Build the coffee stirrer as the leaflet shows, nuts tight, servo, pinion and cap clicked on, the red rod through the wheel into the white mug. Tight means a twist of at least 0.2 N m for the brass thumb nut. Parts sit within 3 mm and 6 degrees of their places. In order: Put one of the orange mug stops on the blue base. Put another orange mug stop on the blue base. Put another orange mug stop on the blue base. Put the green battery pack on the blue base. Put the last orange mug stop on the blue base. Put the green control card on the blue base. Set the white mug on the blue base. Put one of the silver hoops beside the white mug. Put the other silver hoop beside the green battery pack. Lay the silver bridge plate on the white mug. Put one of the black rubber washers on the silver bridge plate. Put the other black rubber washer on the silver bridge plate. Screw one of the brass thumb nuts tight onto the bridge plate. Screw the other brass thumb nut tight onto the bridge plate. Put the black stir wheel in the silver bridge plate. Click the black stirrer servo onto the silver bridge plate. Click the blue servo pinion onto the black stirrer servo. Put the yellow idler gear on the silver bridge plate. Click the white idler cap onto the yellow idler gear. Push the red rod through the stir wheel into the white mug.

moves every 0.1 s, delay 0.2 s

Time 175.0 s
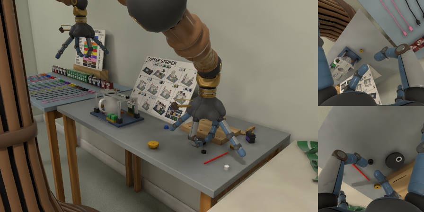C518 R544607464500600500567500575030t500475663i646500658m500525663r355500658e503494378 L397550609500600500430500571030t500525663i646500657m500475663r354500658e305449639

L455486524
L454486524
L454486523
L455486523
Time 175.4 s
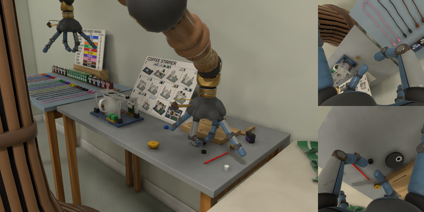C518 R544607464500600500567500575030t500475663i646500658m500525663r355500658e503494378 L377544620500600500430501571030t500525663i646500657m500475663r354500658e283435625

L455486523
L456486523e476476466
L458487521e481478469
L467493517e489481479
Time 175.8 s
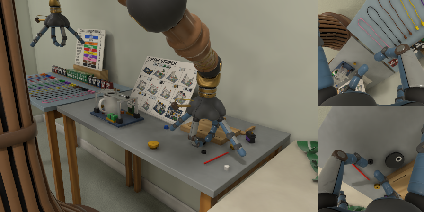C518 R544607464500600500567500575030t500475663i646500658m500525663r355500658e503494378 L357537630500600499430501571030t500525663i646500657m500475663r354500658e267424608

L478498511e499480491
L490500505e502486498
L497500501e501495500
Le501499501
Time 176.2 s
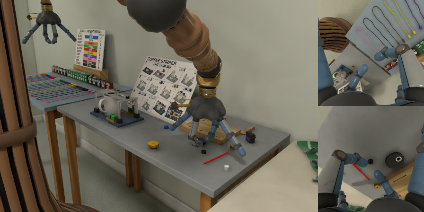C518 R544607464500600500567500575030t500475663i646500658m500525663r355500658e503494378 L344535637500600499430501571030t500525663i646500657m500475663r354500658e262415598

hold
hold
hold
R499500499 L500500498
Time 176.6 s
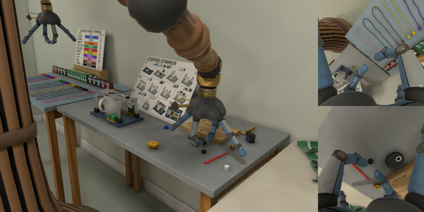C518 R544607464500600500567500575030t500475663i646500658m500525663r355500658e503495378 L344535637500600500430500571030t500525663i646500657m500475663r354500658e262413598

R500500498
L500500498
hold
hold
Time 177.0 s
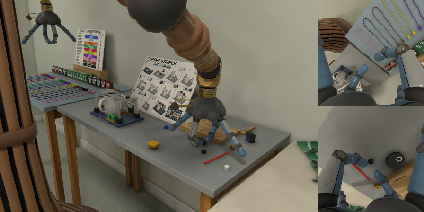C518 R544607464500600500567500575030t500475663i646500658m500525663r355500658e503495378 L344535637500600500430500571030t500525663i646500657m500475663r354500658e262413598

L499499499
R499504499
R500511499
R500515499
R500514500e501505505
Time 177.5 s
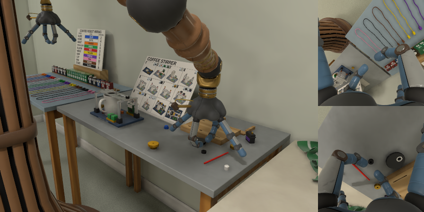C518 R544608463500600500567500575030t500475663i646500658m500525663r355500658e503495378 L344535637500600500430500571030t500525663i646500657m500475663r354500658e262413598

R500512500e502504505
R499511499
R499508499
hold
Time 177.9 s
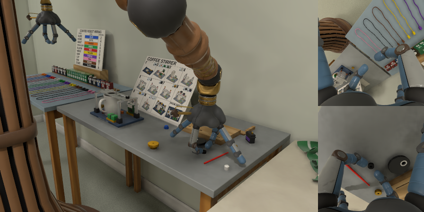C518 R545614464500600500567500575030t500475663i646500658m500525663r355500658e503497380 L344535637500600500430500571030t500525663i646500657m500475663r354500658e262413598

hold
hold
Rt500502501m500498501
Rt500504500m500496500
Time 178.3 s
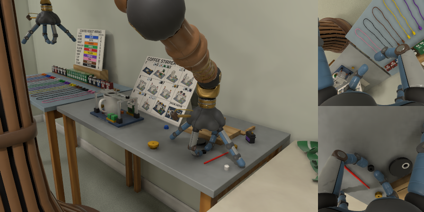C518 R544616463500600500567500575030t500476662i646500658m500525662r355500658e503498381 L344535637500600500430500571030t500525663i646500657m500475663r354500658e262413598

R499502499t500504500m500496500
R499502499t500505500m500495500
Rt500504501m500496501
R500501499t500503501m500496501
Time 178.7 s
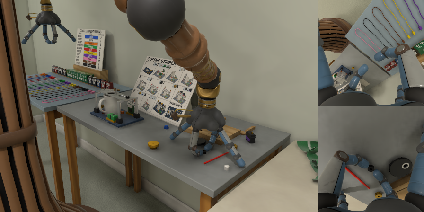C518 R544616464500600500567500575021t500480662i646500658m500521662r355500658e503499381 L344535637500600500430500571030t500525663i646500657m500475663r354500658e262413598

Rt500499500m500499500
Rt500501498i495500504m500497497r503500502
Rt500502498i493500506r507500506
Ri492500506r508500507
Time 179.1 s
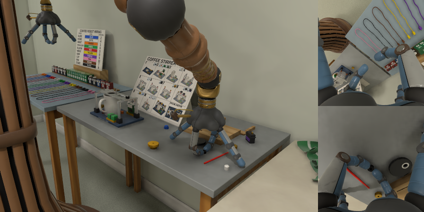C518 R544616464500600500567500575015t500483662i646500658m500518662r355500658e503499381 L344535637500600500430500571030t500525663i646500657m500475663r354500658e262413598

R499501499i492500506m500498499r506500505
R499502499i492500506r507500505
Ri492500506
hold
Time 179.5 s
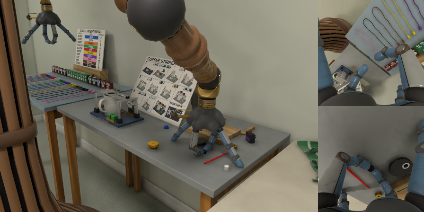C518 R544617464500600500567500575014t500483661i639500663m500517661r360500663e503499381 L344535637500600500430500571030t500525663i646500657m500475663r354500658e262413598

Rr508500506
Ri492500506
hold
Lm500499501
R499503499 Lt500510507i495500504m500490508r505500504
Lt500533517i484500512m500464518r516500512
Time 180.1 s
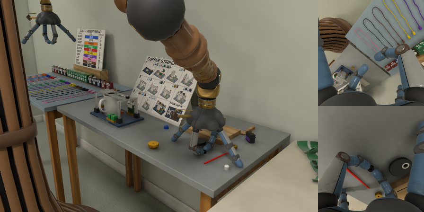C518 R544616464500600500567500575014t500483661i639500664m500517661r361500664e503499381 L344535637500600500430500571030t500525663i646500657m500475663r354500658e262413598

Lt500559518i472500518m500436518r527500518
Lt500564508i471500516m500436507r529500516
Lt500545499i479500510m500451497r521500510
Lt500526495
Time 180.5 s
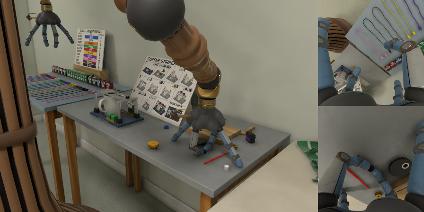C518 R544616464500600500567500575014t500483661i638500664m500517661r361500664e503499381 L344535637500600500430500571127t500573683i625500672m500426684r375500672e262413598

Lt500511497
Lt500505499m500496499
hold
R499501499 Lt500494500i496500500m500503500r503500500
